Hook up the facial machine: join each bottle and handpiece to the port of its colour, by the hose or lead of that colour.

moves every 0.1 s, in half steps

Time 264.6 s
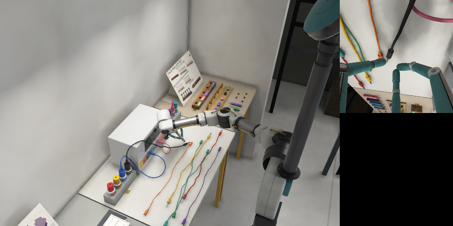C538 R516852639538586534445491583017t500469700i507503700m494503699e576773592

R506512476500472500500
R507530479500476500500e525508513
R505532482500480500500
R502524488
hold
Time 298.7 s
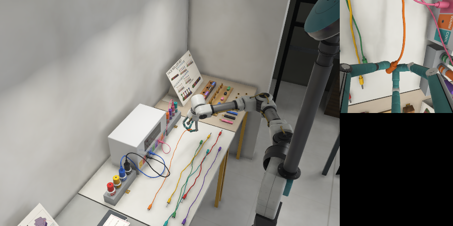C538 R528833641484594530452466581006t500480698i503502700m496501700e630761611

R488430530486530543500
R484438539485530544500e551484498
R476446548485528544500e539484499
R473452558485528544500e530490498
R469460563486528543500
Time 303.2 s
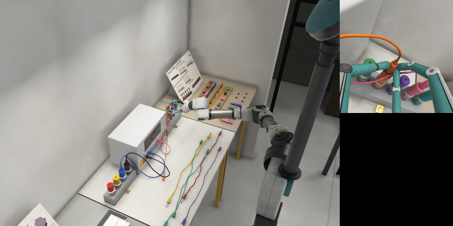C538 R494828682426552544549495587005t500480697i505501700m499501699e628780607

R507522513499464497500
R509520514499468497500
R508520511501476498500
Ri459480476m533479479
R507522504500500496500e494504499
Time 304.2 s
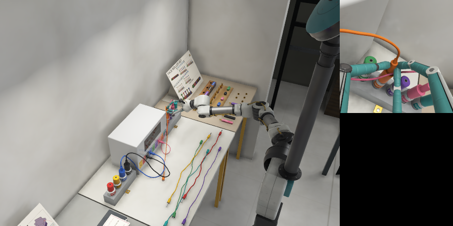C538 R494829683424552538543496590007t500480697i508500701m502501698e628774609

Rt500526491i458480475
R504500497
hold
hold
hold
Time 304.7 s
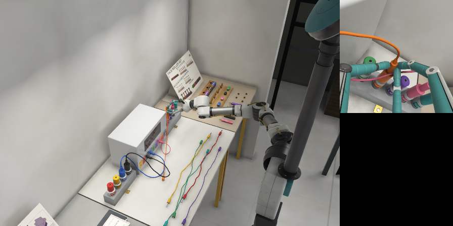C538 R494828683424552540544496590007t500480697i508500701m502501698e629775609

R504502500489500508500
R505504503477502517500
R505508503477512517500
R502512496485524510500
R504514493494528503500
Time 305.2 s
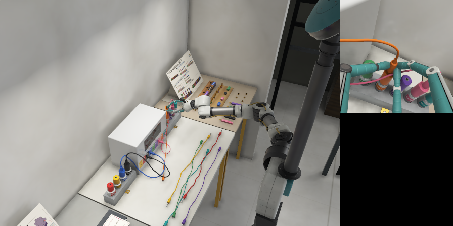C538 R495829683423550540550509586007t500480697i508500701m502501698e629776608

R503518495497522501500
R504522500500506500500
R503524504500488500500
R502526508499476497500
R508526515500472496500
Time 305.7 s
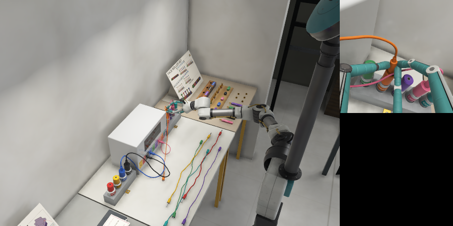C538 R494830683421549538548510587011t500480697i510498701m505500696e629779608

R508524515500474496500
R511522517500478496500m527481481
R510522515501480494500
R505522507500482496500e474496497
R504522505501492494500e479494500
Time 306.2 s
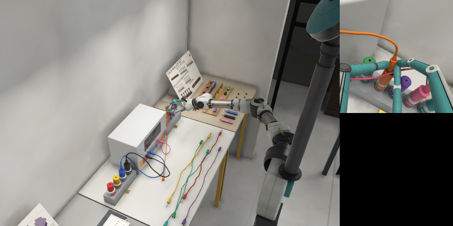C538 R494830684416548526535510593013t500479697i511497701m506499696e624769610

R503522499500504496500e492480502
R503524495500510496500e504490502
R504526493500514496500e515522497
R504524493500518496500e524556490
R505524491500524496500e527578483
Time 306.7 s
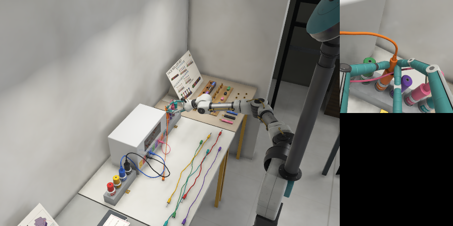C538 R494830684419549531541510591014t500479697i512497701m507499696e625770610

R506522489500530496500e522586480
R505522491501530498500e513576480
R504522497501514498500
R504522502501492498500
R505516507502480496500
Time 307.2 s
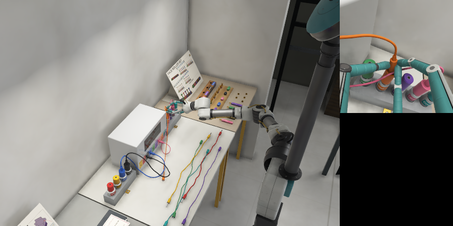C538 R494830683421548538549511587014t500480697i512497701m508499696e628779607

R506506506
R505502503
R504502500
hold
hold
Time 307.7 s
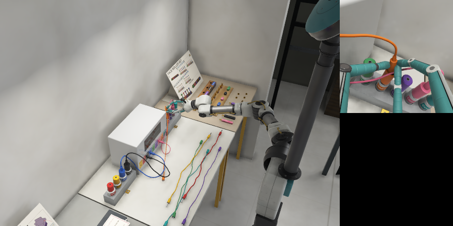C538 R494830683420549534544510589013t500480697i512498701m507499696e628773609

hold
Rt500489500i507504500m487504503
Ri509505500
Rt500489500i509506500m487505503
Rt500494501i502503501m490505503
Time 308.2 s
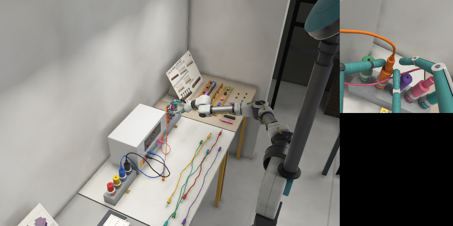C538 R495831684420550534544510589026t500468697i520503701m495504698e628773609

Rt500499502i496503500
Rt500502502i494503499m497501501
hold
Rt500501501i498502499
hold
hold
Ri500501500
R502496492
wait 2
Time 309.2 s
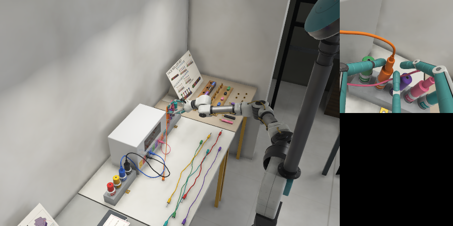C538 R495831684420550534544509589025t500469700i513507700m491505700e628773609

hold
Rt500497500i492496500m503498500
hold
Rt500498500
hold
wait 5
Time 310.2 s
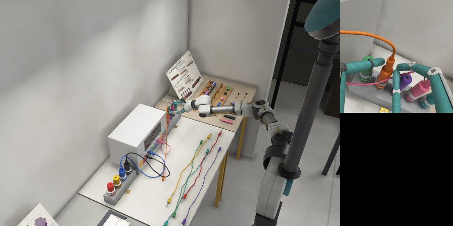C538 R495831684420550534544509589019t500467700i506504700m494503700e628773609

R501494489504500500500
R503488486510500499500
R503484481516500495500
R504480480522500494500
R505480482521500495500
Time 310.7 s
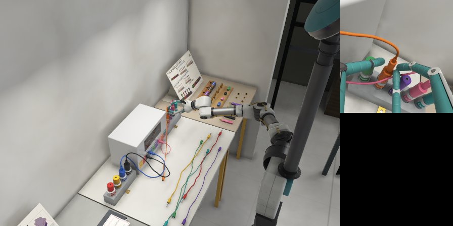C538 R495829682422549538544501590019t500467700i506504700m494503700e631776608

R503482486518500496500
hold
R502492492
hold
hold
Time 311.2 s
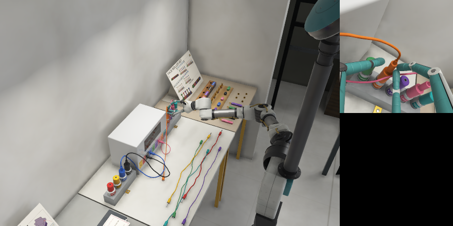C538 R496827681422547541544495590019t500467700i506504700m494503700e632778608

R502496496
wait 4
R501496498
hold
hold
hold
Rt500503500i497498500m503499500
Rt500505500i495497500m505498500
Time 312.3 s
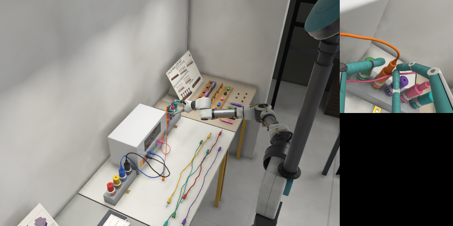C538 R496827682422547541544495590017t500468700i505503700m495503700e632778608

Rt500505500i495497500m505497500
Rt500505500i493497499m506497499
Rt500505500m506497499
Rt500505500i494498498
Rt500505500
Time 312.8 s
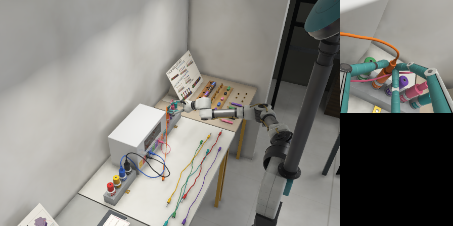C538 R496827682422547541544495590010t500476700i504501701m495501701e632778608

Rt500505498i488495495m511496495
Rt500517494i474487487m526487487
Rt500527490i462479477m538480478
Rt500529489i458477473m541478474
hold
